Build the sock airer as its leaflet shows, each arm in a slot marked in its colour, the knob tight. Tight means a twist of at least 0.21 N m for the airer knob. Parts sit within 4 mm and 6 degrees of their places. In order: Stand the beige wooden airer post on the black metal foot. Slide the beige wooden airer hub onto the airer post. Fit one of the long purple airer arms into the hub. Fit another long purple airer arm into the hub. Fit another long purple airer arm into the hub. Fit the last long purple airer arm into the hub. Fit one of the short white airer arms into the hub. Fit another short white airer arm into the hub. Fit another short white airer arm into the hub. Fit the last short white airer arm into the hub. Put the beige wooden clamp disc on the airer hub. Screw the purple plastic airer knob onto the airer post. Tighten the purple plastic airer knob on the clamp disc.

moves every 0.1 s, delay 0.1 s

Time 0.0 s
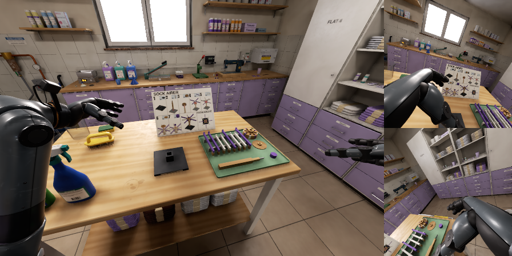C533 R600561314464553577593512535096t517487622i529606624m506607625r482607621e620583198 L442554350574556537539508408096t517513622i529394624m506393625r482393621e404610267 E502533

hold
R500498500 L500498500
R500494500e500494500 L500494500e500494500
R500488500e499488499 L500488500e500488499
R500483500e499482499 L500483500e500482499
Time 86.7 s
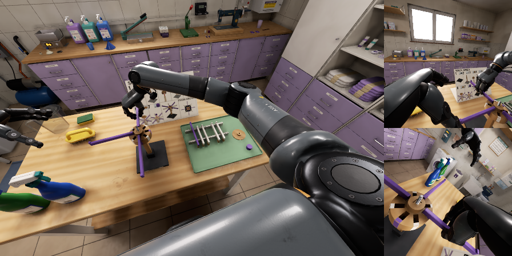C551 R438618361499600505405501470011t516532624i525560625m506560625r486542556e539567327 L382585317563572530527516405096t517513622i529394623m506393625r482393621e381574194 E480552

Rt501499500r500499505
Rr500498507
Rr500498507
Rr500499505
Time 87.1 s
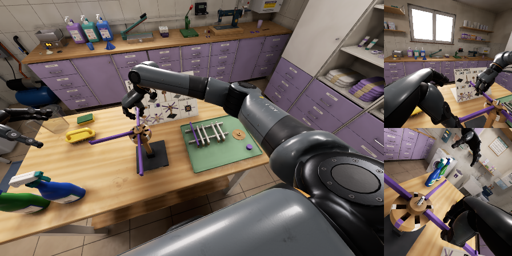C551 R438618361499600505405501470016t517530624i525563625m506563625r487541562e539567327 L382585317563572530527516405096t517513622i529394623m506393625r482393621e381574194 E480552

R500498500r500500504
R500489500
R504481500
R519482502
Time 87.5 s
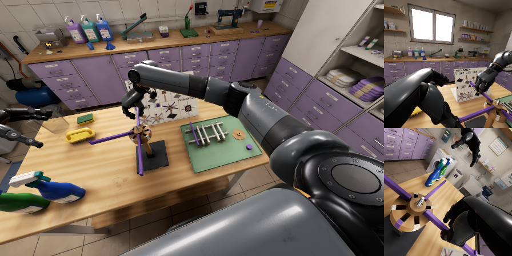C551 R438615361499600505405501470016t517531624i525563625m506563625r487540566e540566328 L382585317563572530527516405096t517513622i529394623m506393625r482393621e381574194 E480552

R536490504499501500500
R547505506e541502502
R550519506499501499500
R548529505
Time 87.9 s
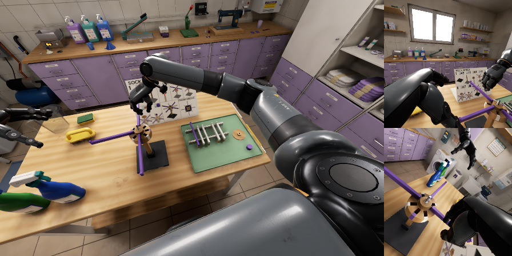C551 R453613362499600504404501471016t517531624i525563625m506563625r487540567e556567328 L382585317563572530527516405096t517513622i529394623m506393625r482393621e381574195 E480552

R544533505499500499500
R542535505498500499500
R542534505
R543534505
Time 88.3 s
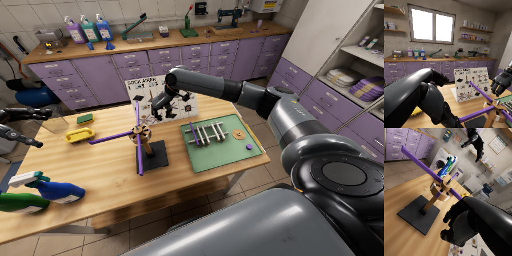C551 R473627364500600502404501472016t517531624i525563625m506563625r487540567e570572324 L382585317563572530527516405096t517513622i529394623m506393625r482393621e381574194 E480552

R544534505499501500500e525507489
R544535505e523506489
R543535505499501499500
R541534505
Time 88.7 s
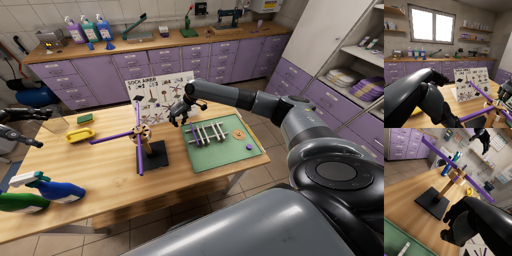C551 R491642366500600501404501472016t517531624i525563625m506563625r487540567e580576319 L382585317563572530527516405096t517513622i529394623m506393625r482393621e381574194 E480552

R538532505499500499500
R530529503
R520526502
R510522501
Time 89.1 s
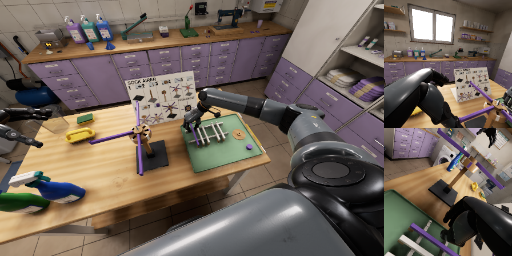C551 R506655368501600500404501473016t517531624i525563625m506563625r487540567e584580315 L382585317563572530527516405096t517513622i529394623m506393625r482393621e381574194 E480552

R504518500
R501510500
hold
R500500500500501500500
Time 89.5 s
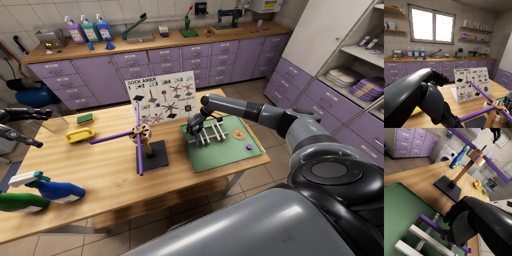C551 R508662368501600500404501473016t517531624i525563625m506563625r487540567e583582315 L382585317563572530527516405096t517513622i529394623m506393625r482393621e381574194 E480552

hold
hold
hold
R500504500
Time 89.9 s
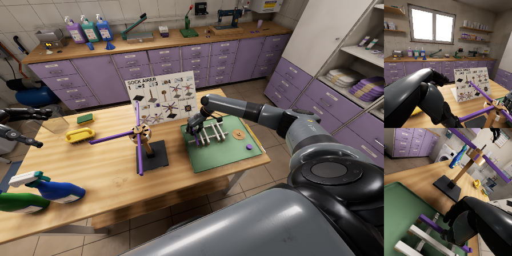C551 R508662368501600500404501473016t517531624i525563625m506563625r487540567e583582315 L382585317563572530527516405096t517513622i529394623m506393625r482393621e381574194 E480552

R500509500500500501500
R500513499
R500512500
R500511500
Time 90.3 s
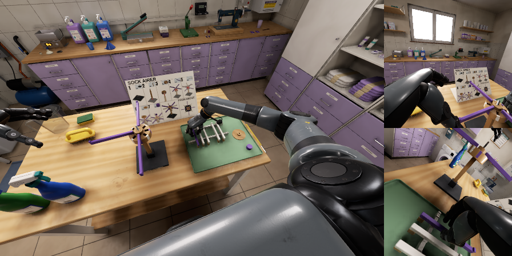C551 R508666368500600500404500473016t517531624i525563625m506563625r487540567e581584314 L382585317563572530527516405096t517513622i529394623m506393625r482393621e381574194 E480552

R500509500e496501501
R500506500
hold
hold
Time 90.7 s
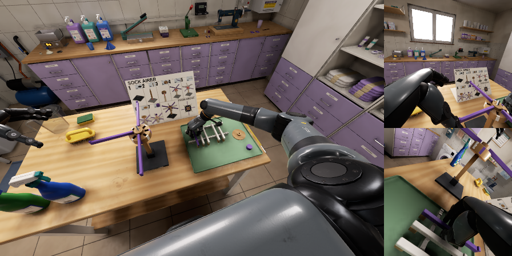C551 R508669368500600500404500473016t517531624i525563625m506563625r487540567e580585314 L382585317563572530527516405096t517513622i529394623m506393625r482393621e381574194 E480552

hold
Rt500505500i499494500m500494500
hold
Rt500505500i499494500m500494500
Ri499493499m500493499
Rt500503499i500497499m500497499
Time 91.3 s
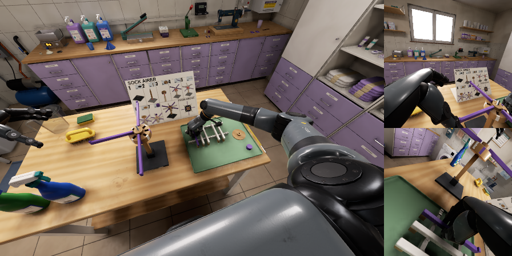C551 R508669368500600500404500473008t517534624i524558625m506558626r487540567e580585314 L382585317563572530527516405096t517513622i529394623m506393625r482393621e381574194 E480552

Rt501510497i500495498m500496497r500500498
R501500500t502516494i500494497m500494496r500500497
Rt502517494i499493497m500493496
Ri499492497m500492496r500500497
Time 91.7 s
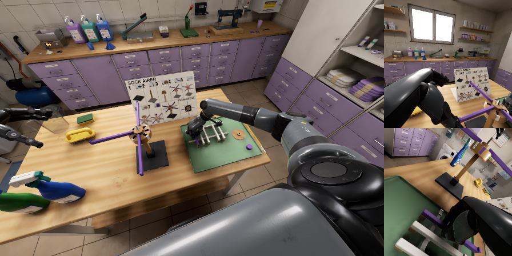C551 R508669368501600500404500473005t517535623i524557625m506557625r487541564e580585314 L382585317563572530527516405096t517513622i529394623m506393625r482393621e381574194 E480552

Rr500500497
hold
Rr500500497
hold
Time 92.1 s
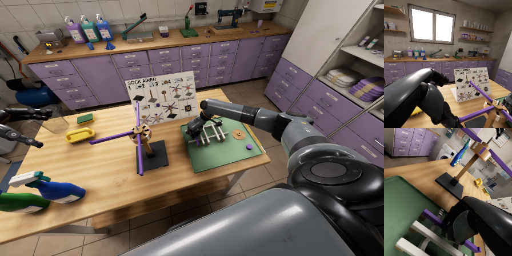C551 R508669368501600500404500473005t517536623i524557625m506557625r487541560e580585314 L382585317563572530527516405096t517513622i529394623m506393625r482393621e381574194 E480552

hold
R500494500r500501497
R500484500
R499472500500501500500
R496461498500504500500
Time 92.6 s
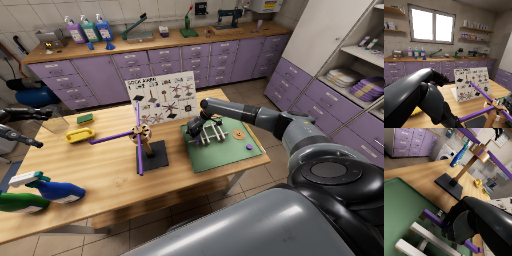C551 R508665368501600500404501474005t517536623i524557625m506557625r487541557e583582314 L382585317563572530527516405096t517513622i529394623m506393625r482393621e381574194 E480552

R493458496500509500500r500501499
R489465494500514500500
R485472491500518500500e516483497
R484474490500519500500e513484498
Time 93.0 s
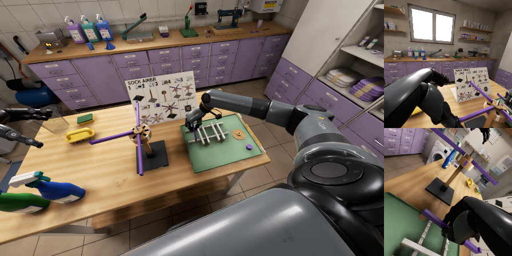C551 R504649366501600500401501489005t517536623i524557625m506557625r486542556e590575314 L382585317563572530527516405096t517513622i529394623m506393625r482393621e381574194 E480552

R484473491500519500500e512485497
R483473491500519501500
R483473491500520501500
R484474490500520500500
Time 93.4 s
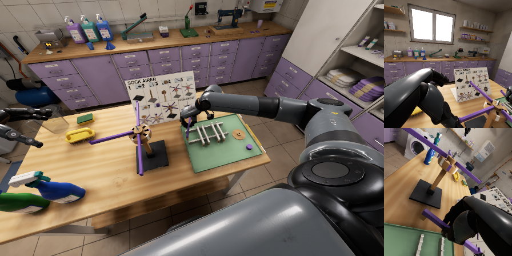C551 R496636362501600501402501521005t517536623i524557625m506557625r486542556e594570313 L382585317563572530527516405096t517513622i529394623m506393625r482393621e381574194 E480552

R485474491500520500500
R485474491500519500500
R484474491500519500500
R484473491501520500500
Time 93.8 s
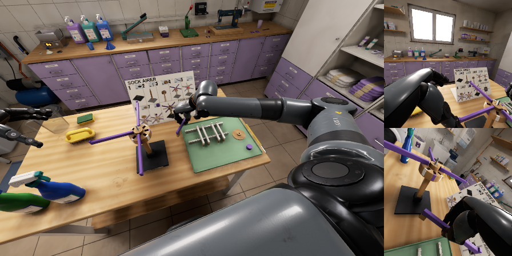C551 R490626358502600501411501545005t517536623i524557625m506557625r486542556e593570313 L382585317563572530527516405096t517513622i529394623m506393625r482393621e381574194 E480552

R484473491501520500500
R484474491500519500500
R483474491500519500500
R483473492500519500500
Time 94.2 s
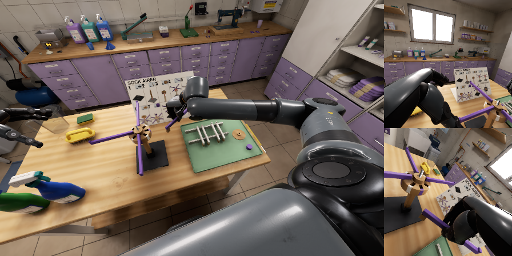C551 R483615355502600502427500569005t517536623i524557625m506557625r486542556e587572316 L382585317563572530527516405096t517513622i529394623m506393625r482393621e381574194 E480552

R484474491500519500500
R484475490500519500500
R481480489500519500500
R478486488500519499500
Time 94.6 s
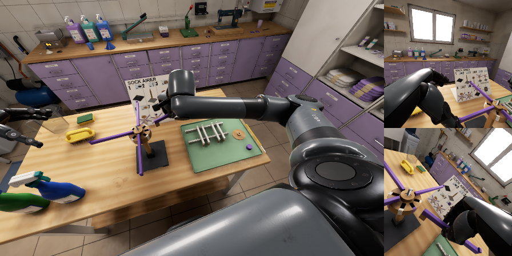C551 R475603350502600501453500588005t517536623i524557625m506557625r486542556e575573322 L382585317563572530527516405096t517513622i529394623m506393625r482393621e381574194 E480552

R479496488500517499500
R482505489500513499500
R488511493500509500500
R494515497e492504500
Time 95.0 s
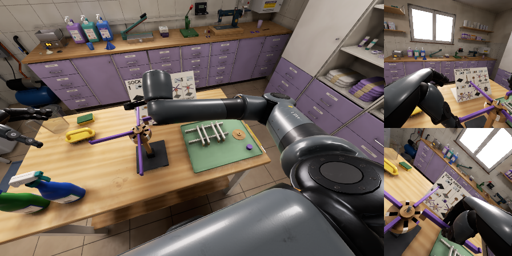C551 R468603346503600501471500596005t517536623i524557625m506557625r486542556e562576325 L382585317563572530527516405096t517513622i529394623m506393625r482393621e382574194 E480552

R499514499500501500500
hold
hold
hold
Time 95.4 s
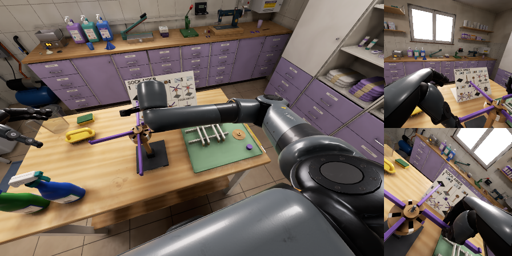C551 R467607346503600501473500596005t517536623i524557625m506557625r486542556e562576324 L382585317563572530527516405096t517513622i529394623m506393625r482393621e381574194 E480552

R500500499
hold
hold
hold
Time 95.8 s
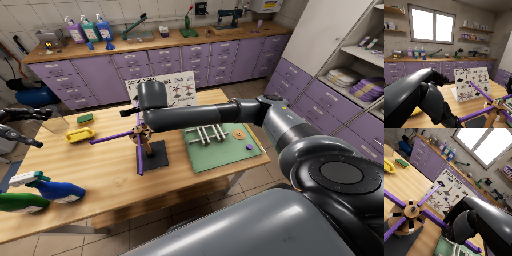C551 R467607346503600501473500596005t517536623i524557625m506557625r486542556e562576324 L382585317563572530527516405096t517513622i529394623m506393625r482393621e381574194 E480552

R500504500501500500500
R500508500502499501500
R500509500502499501500
R500508500
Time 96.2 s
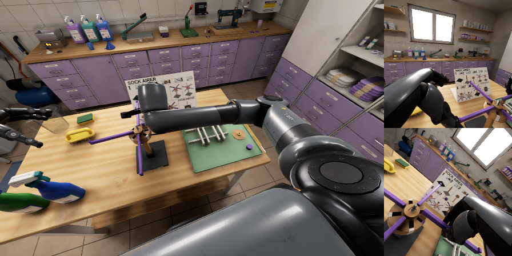C551 R467609346502600503472498596005t517536623i524557625m506557625r486542556e563578324 L382585317563572530527516405096t517513622i529394623m506393625r482393621e381574194 E480552

R500505500
R500502500
hold
hold
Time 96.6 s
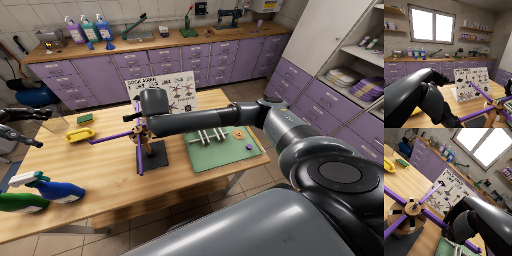C551 R467611346502600503472498596005t517536623i524557625m506557625r486542556e563578323 L382585317563572530527516405096t517513622i529394623m506393625r482393621e381574194 E480552

hold
R500501500501500501500
R500503499
R500504499
R500505500
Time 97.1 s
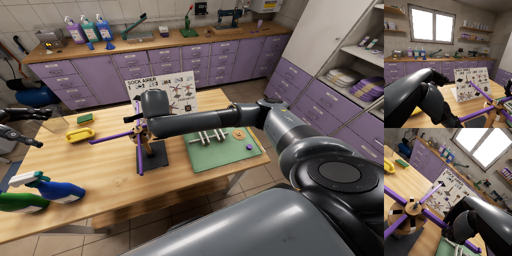C551 R466612346501600504472496596005t517536623i524557625m506557625r486542556e563579323 L382585317563572530527516405096t517513622i529394623m506393625r482393621e381574194 E480552

hold
hold
hold
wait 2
R500505500
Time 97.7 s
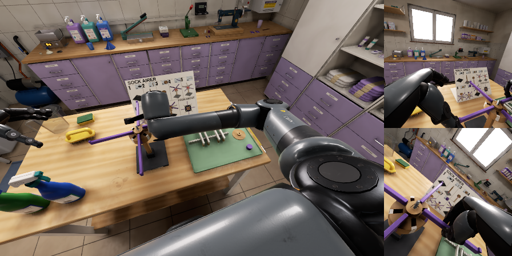C551 R467613346501600504472497596005t517536623i524557625m506557625r486542556e563579323 L382585317563572530527516405096t517513622i529394623m506393625r482393621e381574194 E480552

R500510500i499491497m500493497
R500511500
R500509500
R500506500
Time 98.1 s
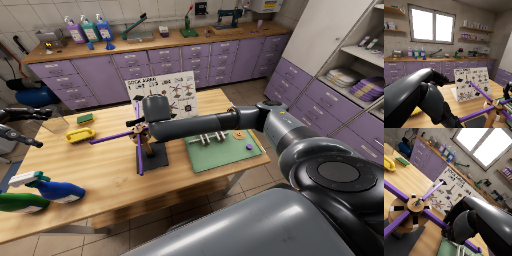C551 R466618346502600504472497596005t517536623i524557625m506557625r486542556e564581322 L382585317563572530527516405096t517513622i529394623m506393625r482393621e381574194 E480552

hold
hold
hold
Rt501508498i500495499m500496499
Rt499500500i500499500m500499500
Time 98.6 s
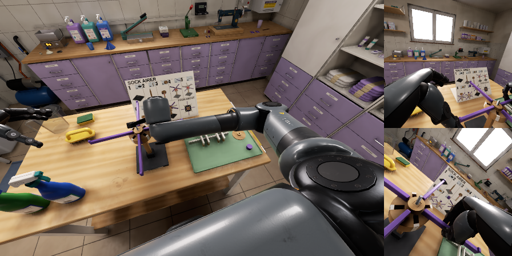C551 R466618346501600504472496596005t517536623i524557625m506557625r486542556e564581322 L382585317563572530527516405096t517513622i529394623m506393625r482393621e381574194 E480552

Rt500499500i500501500m500501500
Rt500499500i500502500m500502500
Rt500499499i500503499m500503499
Rt500498500i500503500m500503500
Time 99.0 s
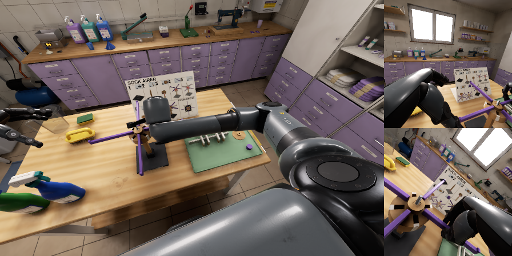C551 R466618346501600504472497596010t516533623i525559625m506560625r486542556e564581322 L382585317563572530527516405096t517513622i529394623m506393625r482393621e381574194 E480552

Rt500497500i500503500m500503500
Ri500503500m500503500r500499503
Rr500498506
Rr500498508
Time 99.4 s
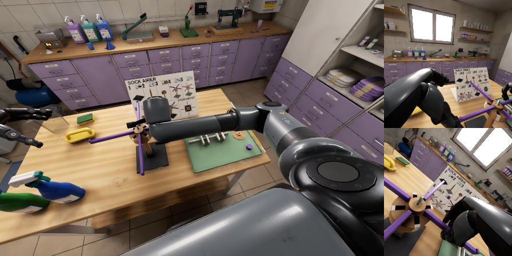C551 R466618346501600504472497596015t516531623i525563625m506563625r487541559e564581322 L382585317563572530527516405096t517513622i529394623m506393625r482393621e381574194 E480552

hold
Rr500500504
R500494500r500500503
R500485500
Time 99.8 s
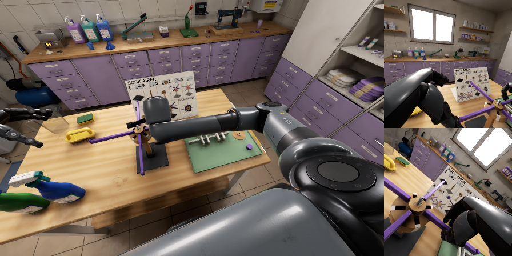C551 R466617346501600504472497596016t516531623i525563625m506563625r487540565e564581322 L382585317563572530527516405096t517513622i529394623m506393625r482393621e381574194 E480552

R508480503500503500500e503489504
R521483509500510500500
R533490515499515500500
R539496518499517500500
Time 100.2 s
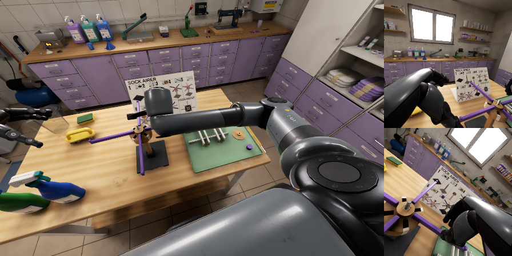C551 R474610349502600503484497599016t516531623i525563625m506563625r487540567e568578323 L382585317563572530527516405096t517513622i529394623m506393625r482393621e382574195 E480552

R542499519499519500500
R542500519500519500500
R540501519500519500500e520495494
R539503519500519500500
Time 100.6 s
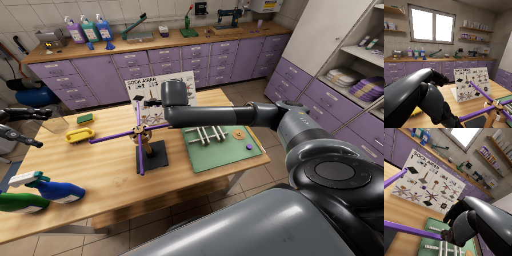C551 R492610357502600502512497599016t516531623i525563625m506563625r487540567e577577319 L382585317563572530527516405096t517513622i529394623m506393625r482393621e381574194 E480552

R539506518499519500500
R538510517499519500500
R536513516500519500500
R534517515500519499500
